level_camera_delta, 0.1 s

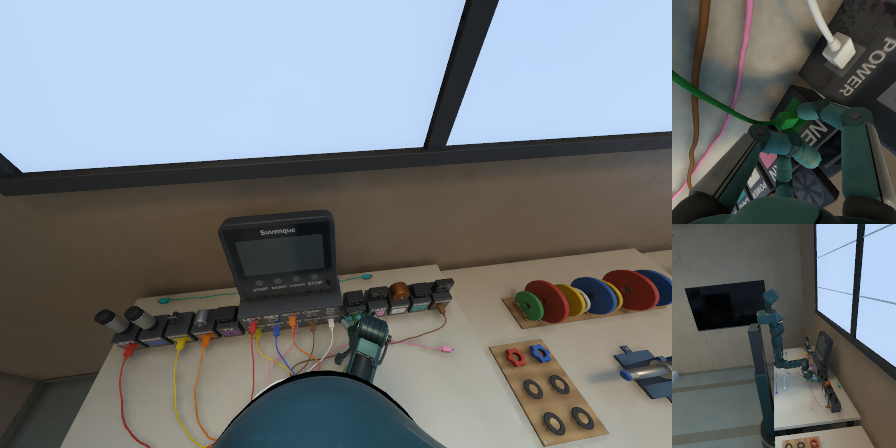R 71 770 296, -9 73 68, -10 -68 72, 38, tips 0 30 106, 23 13 146, -23 13 147. Base. Head -8 45. Camera 804, 0 71 70, 100 0 0

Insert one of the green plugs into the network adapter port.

R500501499500500500504t500500500i501501504m499501504 B500500500
